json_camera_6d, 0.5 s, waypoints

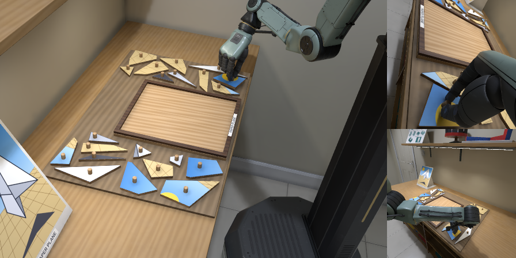R 145 -201 1580, -8 76 64, -69 42 -59, 0, tips 19 42 149, 22 69 150, 8 52 82, -14 49 73. Base. Camera 895, 8 -76 -64
{"arm": {"position": [0.145, -0.201, 1.580], "rotation": [0.720, 0.488, -0.493, -0.689, 0.421, -0.590], "gripper": 0.000, "thumb": [0.019, 0.042, 0.149], "index": [0.022, 0.069, 0.150], "middle": [0.008, 0.052, 0.082], "ring": [-0.014, 0.049, 0.073]}, "base": [0.000, 0.000, 0.000]}

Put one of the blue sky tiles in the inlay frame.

{"arm": {"position": [0.092, -0.206, 1.509], "rotation": [0.565, 0.565, -0.601, -0.821, 0.314, -0.476], "gripper": 0.000, "thumb": [0.019, 0.049, 0.148], "index": [0.022, 0.064, 0.149], "middle": [0.008, 0.053, 0.080], "ring": [-0.014, 0.050, 0.072]}, "base": [0.000, 0.000, 0.000]}
